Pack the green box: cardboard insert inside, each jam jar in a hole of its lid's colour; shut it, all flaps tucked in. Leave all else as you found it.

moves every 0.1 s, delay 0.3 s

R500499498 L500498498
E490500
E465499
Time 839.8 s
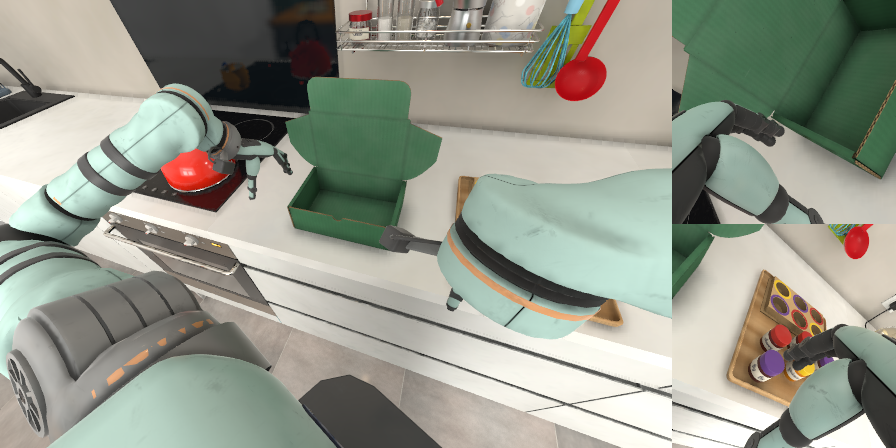C549 R537575290500600500565500576081t513490603i518589604m503590605e588510245 L459583354500600500435500424081t513510603i518411604m503411605e386564299 E540543

E432497
E401496
E383496
E383496
R501498499 E400496
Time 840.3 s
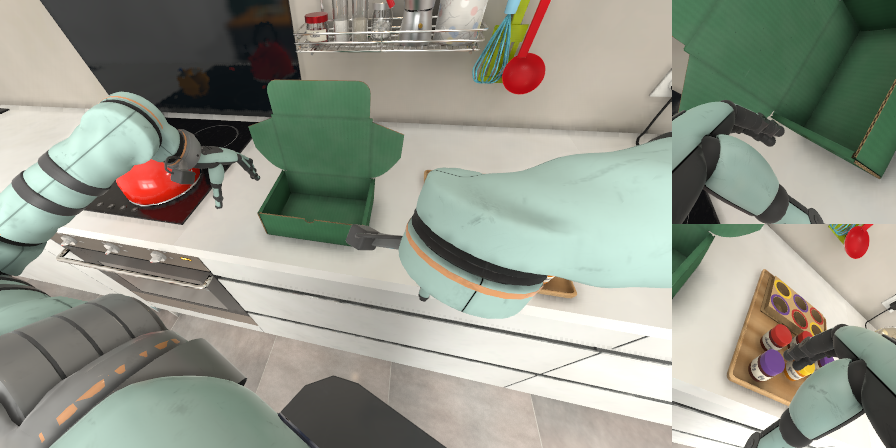C549 R526575296500600500551500586081t513490603i518589604m503590605e584510260 L438583344500600500449500414081t513510603i518411604m503411605e375564277 E530543

E433497
hold
hold
hold
hold
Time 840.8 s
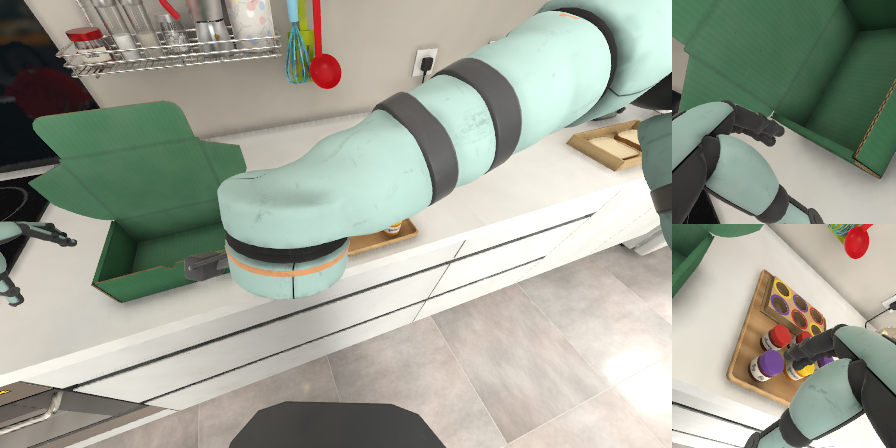C549 R489575299500600500500500600081t513490603i518589604m503590605e557510298 L388583297500600500500500400081t513510603i518411604m503411605e368564208 E500542

hold
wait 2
B499503506
B495509519
B491517536
B487524550
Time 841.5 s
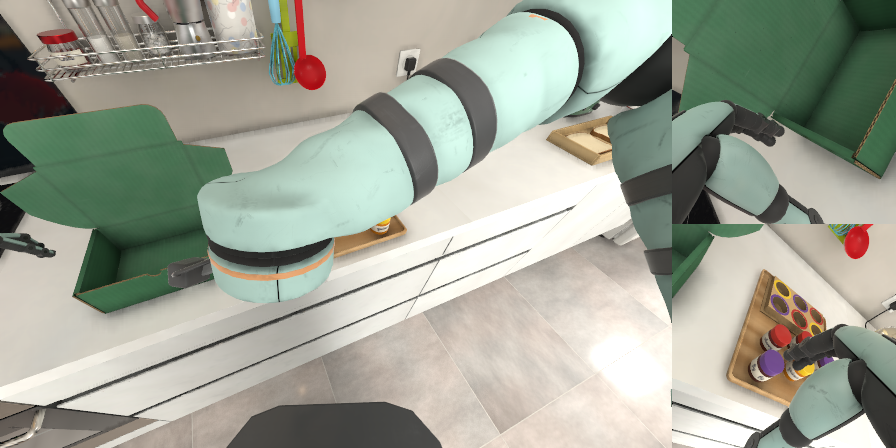C549 R487575299500600500497500600081t513490603i518589604m503590605e555510299 L386583294500600500502500400081t513510603i518411604m503411605e368564204 E498542

B485529560
B483531566
B483531566
B484529560
B487524550
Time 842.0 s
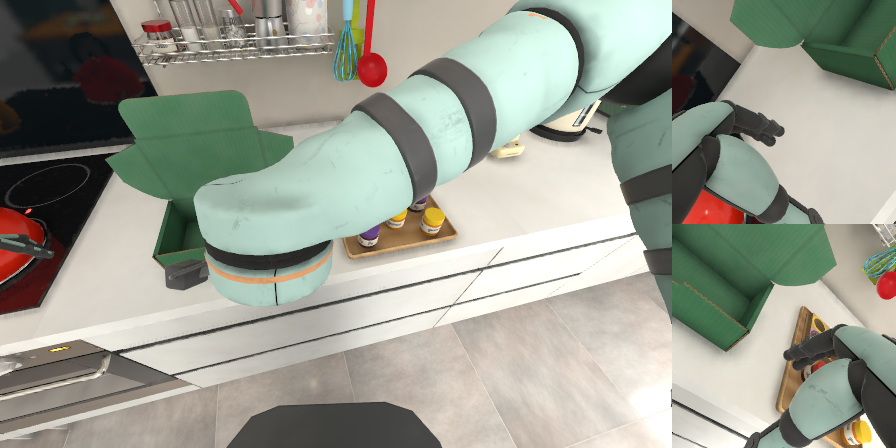C549 R487575299500600500497500600081t513490603i518589604m503590605e555510299 L386583293500600500502500400081t513510603i518411604m503411605e369565203 E498542

B491517537
B495509520
hold
hold
hold
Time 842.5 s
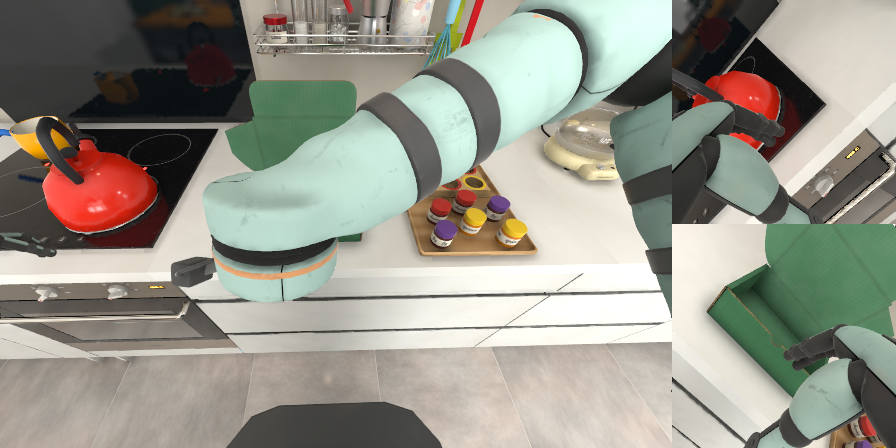C549 R488575300501600500498500600081t513490603i518589604m503590605e558511300 L387583294500600500502500400081t513510603i518411604m503411605e370564205 E498542

L499499499
hold
hold
hold
hold
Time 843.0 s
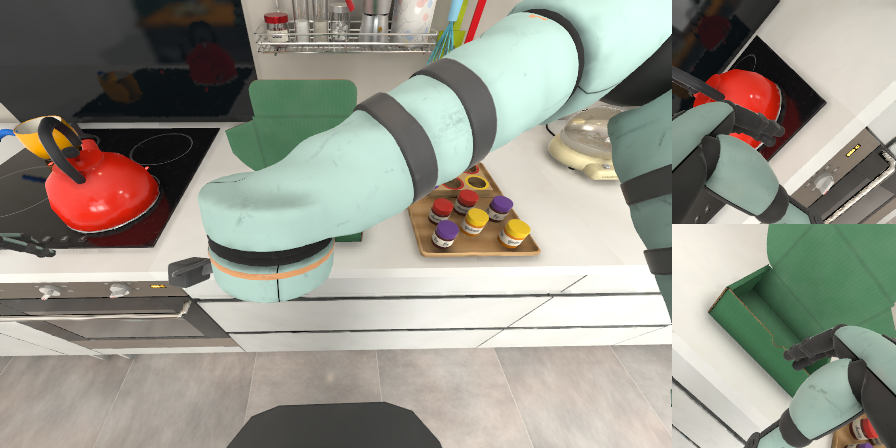C549 R487575299500600500497500600081t513490603i518589604m503590605e555510299 L386583294500600500502500400081t513510603i518411604m503411605e368564204 E498542

hold
R501499498499500501500
R499501496496502503500e501502501
R498503493492504506500e504504502
R498504490488505509500e509508504
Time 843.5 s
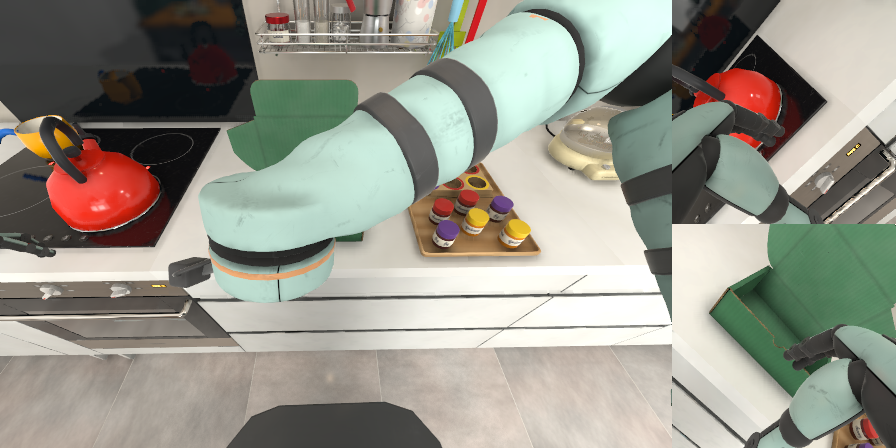C549 R487575299500600500497500600081t513490603i518589604m503590605e555510299 L386583294500600500502500400081t513510603i518411604m503411605e368564204 E498542

R497505487483508512500e513510505
R495505484478511516500e518513506
R492502481473515519500e519516506 L501498499
R489497479468519521500e523518506
R487490478463523523500e527520505
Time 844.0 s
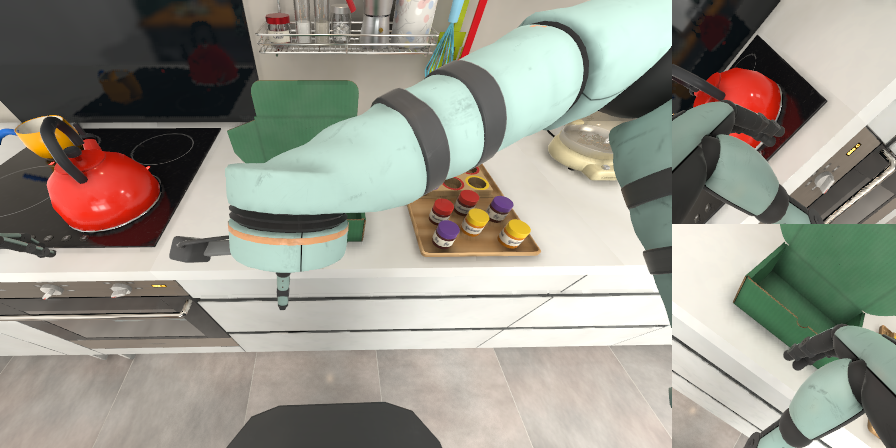C549 R484578294483596478506523597081t513490603i518589604m503590605e559513301 L386583294500600500502500400081t513510603i518411604m503411605e368564204 E498542

R485481480458528525500e530523504
R484470487452533526500e532524502
R486461498446537527500e535526499
R489453514440541527500e536530497
R496447533436544526500e537527493
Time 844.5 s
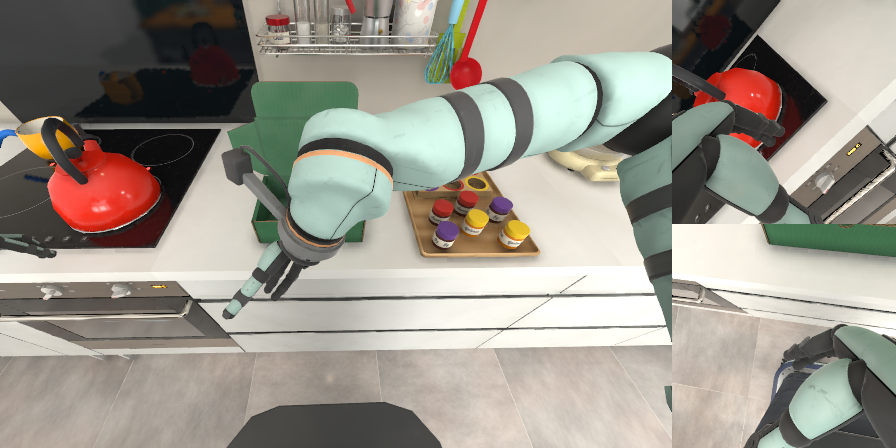C549 R475572282431548446517583553081t513490603i518589604m503590605e572524304 L386584294500600500502500400081t513510603i518411604m503411605e368565204 E498542

R508449552431545527500e538527489
R522456569428546528500
R538468583427546529500
R554483590429545531500
R569498589433545533500
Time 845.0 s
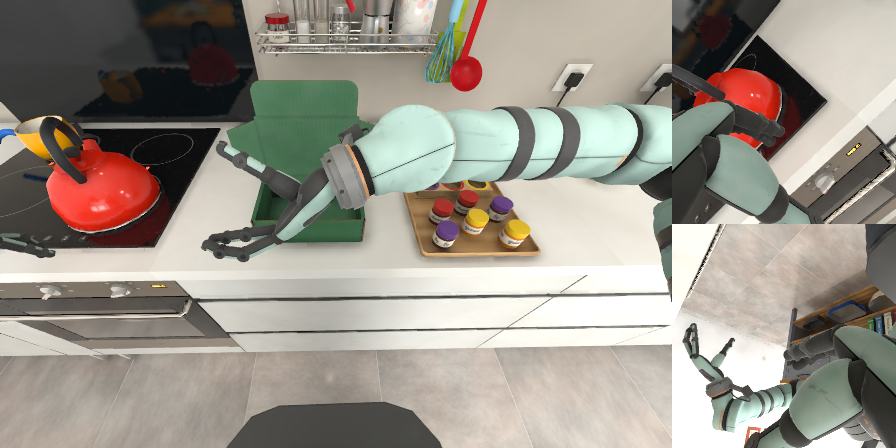C549 R472544302406471517466575443081t513490603i518589604m503590605e592536300 L386583294500600500502500400081t513510603i518411604m503411605e368565204 E498542

R579510580439544533500
R584517566446543531500
R585521551453541528500e522506479
R582522536459538525500e518506481
R576522522463535522500e516503482
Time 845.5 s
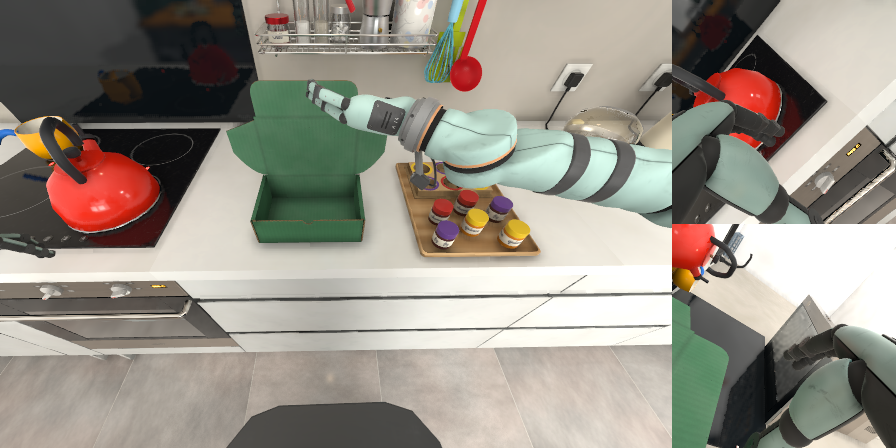C549 R508542350470514594410462477081t513490603i518589604m503590605e609547289 L386583294500600500502500400081t513510603i518411604m503411605e368565204 E498542

R568521509467531519500e514501483
R560521499470528517500e512498484
R552519491472525515500e510497486
R544516486474521513500e509495486
R536513483477518511500e507495488
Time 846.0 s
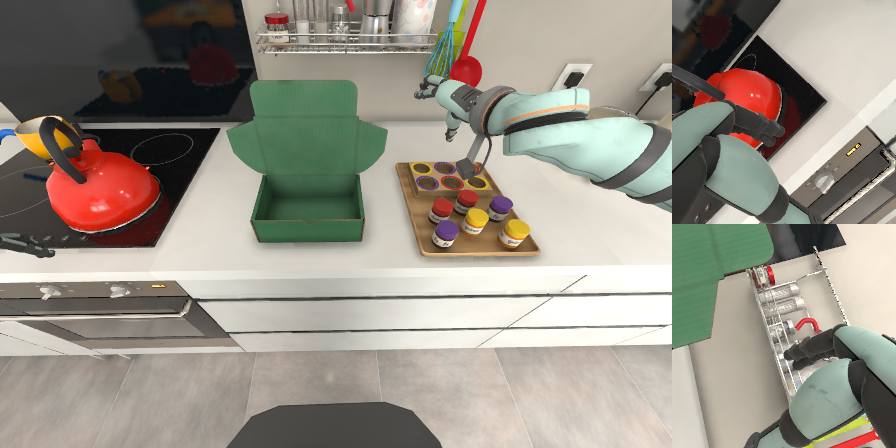C549 R550557364507573568448445565081t513490603i518589604m503590605e620548278 L386583294500600500502500400081t513510603i518411604m503411605e368564204 E498542

R529509481480516509500e506497490
R523507481482513507500e505498492
R518504483485510506500e505498492
R513502486489507505500e504498493
R509502489492505503500e503499495
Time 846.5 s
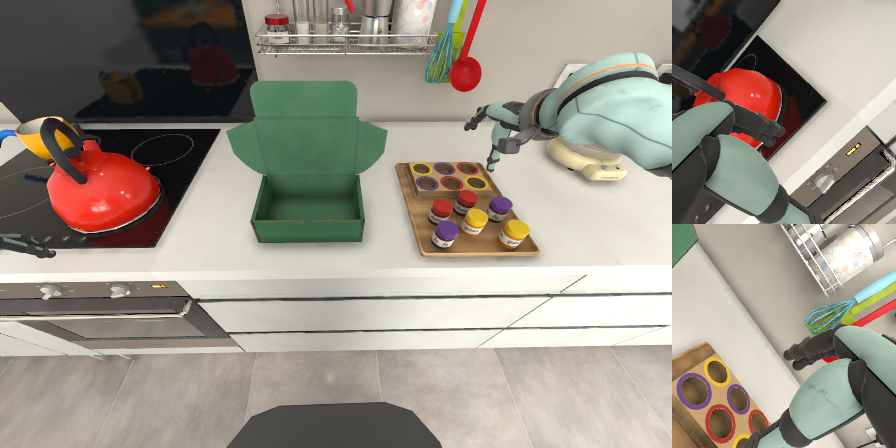C549 R570566354505596527487473596081t513490603i518589604m503590605e624546270 L386583294500600500502500400081t513510603i518411604m503411605e368564204 E498542

R506500492495503502500e501500498
R503499495497502501500
hold
hold
hold
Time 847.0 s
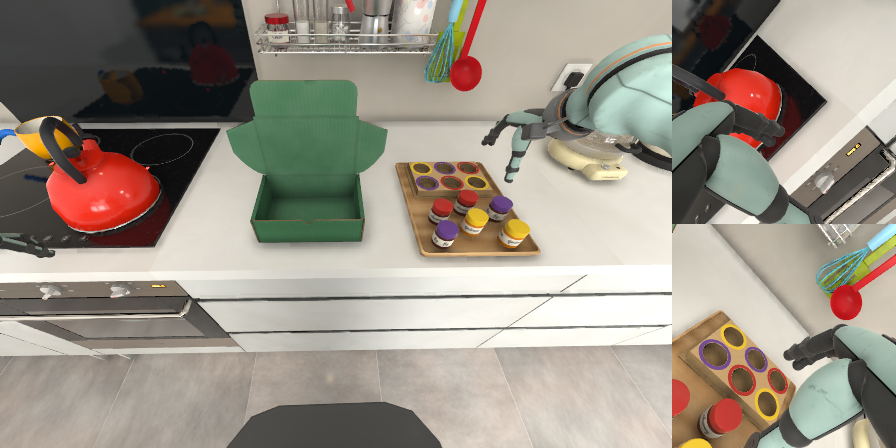C549 R576568348500599511498489599081t513490603i518589604m503590605e626545267 L386583294500600500502500400081t513510603i518411604m503411605e368564204 E498542

hold
hold
R500497498
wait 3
R502510517t500505501i500495501m500494500
R503521535t500511501i500489501m500489500
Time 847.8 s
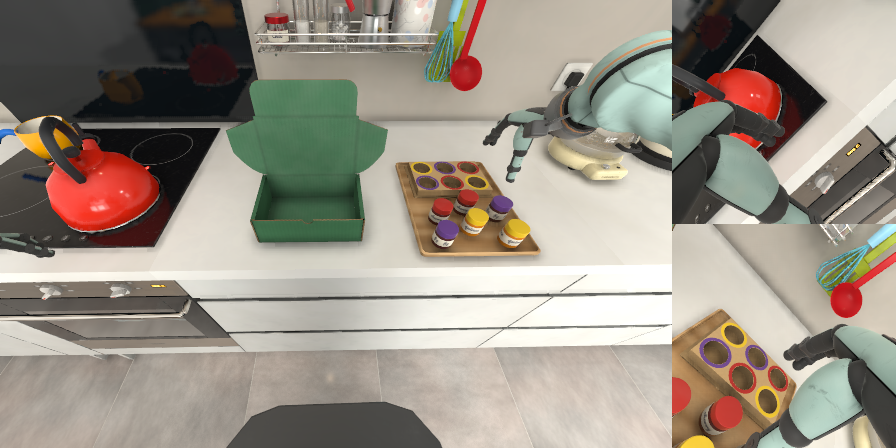C549 R576567347500599510499490599081t513490603i518589604m503590605e626545267 L386583294500600500502500400081t513510603i518411604m503411605e368564204 E498542

R503525542t500511501i500488501m500488500
R503525542t500512500i500489500m500488500
R503525541t500511500i500489500m500488500
R503524540t500512500i500489500m500488500
R503526538t500505500i500498500m500499500
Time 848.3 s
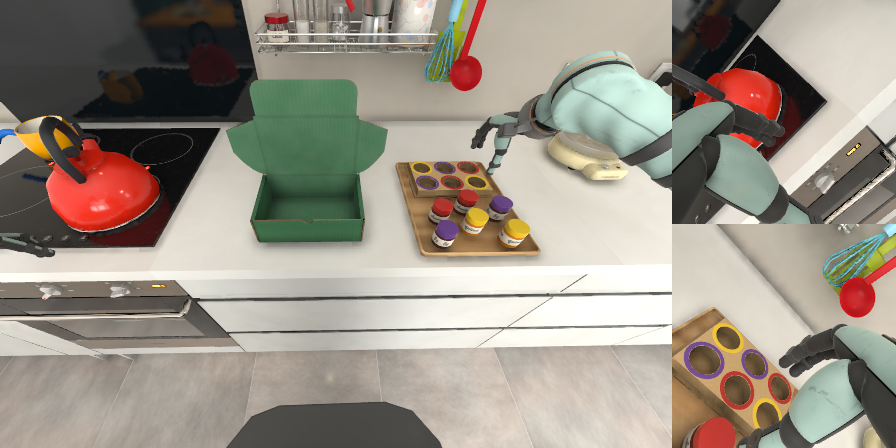C549 R577578364499600509499491600062t513502605i518576606m503577605e620554278 L386583294500600500502500400081t513510603i518411604m503411605e368564204 E498542

R503528535t501519498i500489499m500494499
R502527526t500502500i500496500m500496500
R501524516t500501500m500495500
R501518509i500501500
R500511505
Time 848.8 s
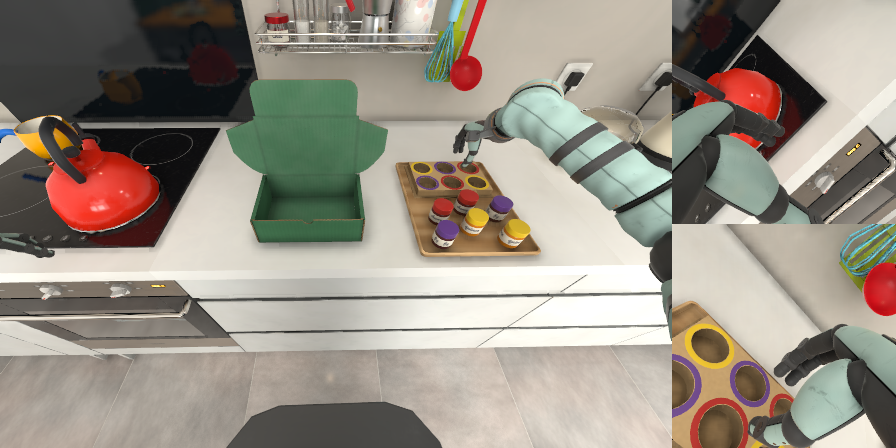C549 R578591383499600509499491600034t513518604i518563605m503566605e610562288 L386583294500600500502500400081t513510603i518411604m503411605e368564204 E498542

R500505502
hold
hold
hold
R501506499
